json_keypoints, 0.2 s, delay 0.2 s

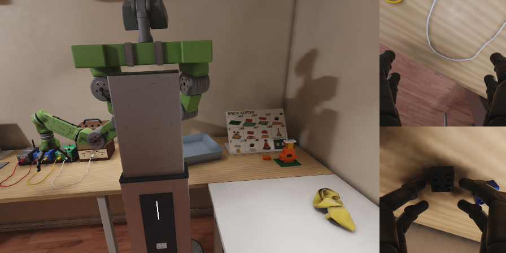R 571 125 26, 16 10 -98, -54 84 0, 45, tips 18 -31 146, 18 30 146, -18 30 146, -18 -30 146. L 156 569 134, 0 0 -100, 51 -86 0, 126, tips 18 74 147, 18 -74 147, -18 -74 147, -18 74 147. Base. Camera -912 -102 673, 94 -6 -33, -8 -100 -4
{"right": {"points": [552.2, 113.2, 143.8, 588.6, 98.0, 25.9, 553.8, 152.7, 26.0], "thumb": [18.2, -30.5, 146.5], "index": [18.4, 30.3, 146.3], "middle": [-18.4, 30.3, 146.2], "ring": [-18.4, -30.3, 146.3]}, "left": {"points": [156.2, 568.8, 254.4, 193.0, 505.9, 134.3, 118.5, 631.6, 134.5], "thumb": [18.4, 74.0, 146.6], "index": [18.4, -74.1, 146.5], "middle": [-18.4, -74.1, 146.5], "ring": [-18.4, 74.1, 146.5]}, "base": [0.0, 0.0, 0.000]}

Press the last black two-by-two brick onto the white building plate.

{"right": {"points": [550.7, 112.6, 139.3, 579.2, 111.0, 21.6, 561.4, 139.2, 21.6], "thumb": [18.2, -19.0, 146.5], "index": [18.4, 19.7, 146.3], "middle": [-18.4, 19.7, 146.3], "ring": [-18.4, -19.7, 146.3]}, "left": {"points": [155.5, 568.5, 254.6, 192.4, 505.6, 134.5, 117.9, 631.3, 134.7]}}
